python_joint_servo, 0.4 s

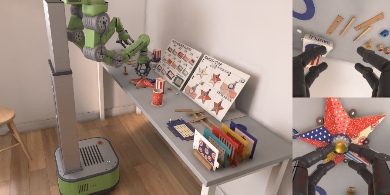R joints -28 -7 58 58 126 140 -33, 462 8 71, 0 0 -100, -99 -13 0, 25, tips 18 -21 147, 18 21 146, -18 21 146, -18 -21 146. L joints 24 -26 59 95 142 115 55, 495 383 184, 52 22 -82, -45 89 -4, 56, tips 18 36 147, 18 -36 147, -18 -35 147, -18 36 147. Torso joints 717. Base. Camera -268 -1623 763, 38 81 -44, 91 -41 4
right.servo_j([-0.493, -0.128, 1.016, 1.014, 2.201, 2.442, -0.574])
right.gripper.move(0.025)
right.move_thumb(0.018, -0.021, 0.147)
right.move_index(0.018, 0.021, 0.146)
right.move_middle(-0.018, 0.021, 0.146)
right.move_ring(-0.018, -0.021, 0.146)
left.servo_j([0.425, -0.455, 1.035, 1.661, 2.487, 2.005, 0.964])
left.gripper.move(0.056)
left.move_thumb(0.018, 0.036, 0.147)
left.move_index(0.018, -0.036, 0.147)
left.move_middle(-0.018, -0.035, 0.147)
left.move_ring(-0.018, 0.036, 0.147)
torso.move(0.717)
base.move(0.000, 0.000, 0.000)

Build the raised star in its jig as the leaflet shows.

right.servo_j([-0.488, -0.261, 1.196, 0.927, 2.261, 2.365, -1.429])
right.move_thumb(0.018, -0.020, 0.146)
right.move_middle(-0.018, 0.020, 0.146)
right.move_ring(-0.018, -0.020, 0.146)
